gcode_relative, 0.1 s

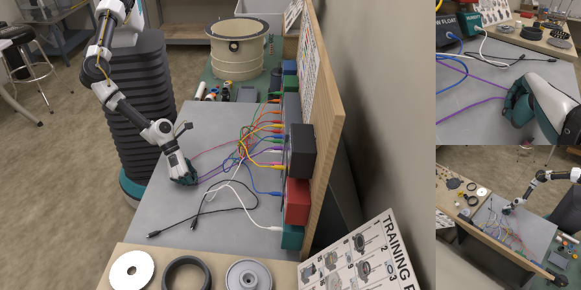R 262 -734 786, 50 -3 -86, -7 -100 0, 0, tips 18 37 105, 20 48 107, 7 45 63, -10 43 56, -22 42 51. Base. Camera 306 -1494 1583, 4 77 -64, 99 -10 -5

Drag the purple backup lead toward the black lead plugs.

M100 (thumb) -0.2 -1.3 1.1
M100 (index) 0.0 1.2 0.7
